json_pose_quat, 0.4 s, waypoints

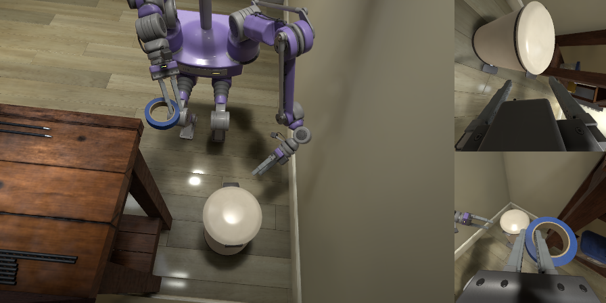R 426 -28 772, 68 34 -65, 48 -88 4, 19. L 461 293 432, 49 -63 -60, 40 -46 80, 80. Camera 918 128 1442, -47 2 -88, -8 99 7
{"right": {"position": [0.426, -0.028, 0.772], "rotation": [0.087, -0.879, -0.232, -0.407], "gripper": 0.019}, "left": {"position": [0.461, 0.293, 0.432], "rotation": [0.423, 0.843, 0.304, 0.135], "gripper": 0.080}}

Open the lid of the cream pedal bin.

{"right": {"position": [0.424, -0.028, 0.765], "rotation": [0.087, -0.879, -0.232, -0.408], "gripper": 0.000}, "left": {"position": [0.460, 0.294, 0.425]}}
